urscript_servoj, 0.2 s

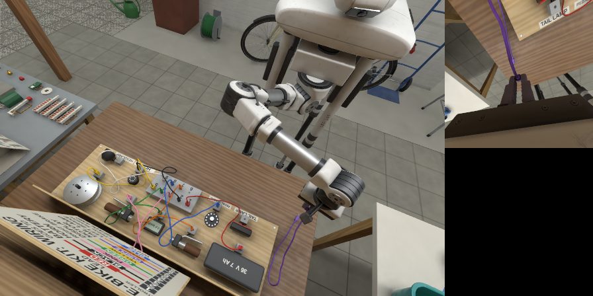R joints 42 109 -84 111 -61 90 -97, 637 132 1023, -16 4 -99, -24 -97 0, 11. Torso joints 640. Base. Camera 969 -93 1658, -54 -16 -83, -40 91 9
servoj([0.7361, 1.9055, -1.4697, 1.9377, -1.0632, 1.5628, -1.6920])
rq_move(230)
set_torso([0.640])
set_base([0.000, 0.000, 0.0000])

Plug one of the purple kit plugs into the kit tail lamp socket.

servoj([0.8706, 1.9101, -1.3788, 2.0533, -1.2659, 1.5856, -1.5984])
rq_move(255)
set_base([0.000, 0.000, -0.0001])
